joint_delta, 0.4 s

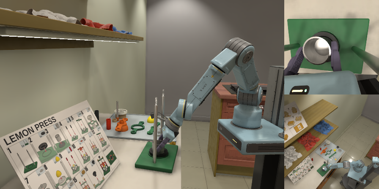R joints -53 49 -31 108 146 0 77, 597 240 63, 57 -7 -82, -11 -99 1, 63. Torso joints 595. Base. Camera 733 1178 495, -6 -97 -22, -100 6 1

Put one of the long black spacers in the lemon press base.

R493481497513498493501500
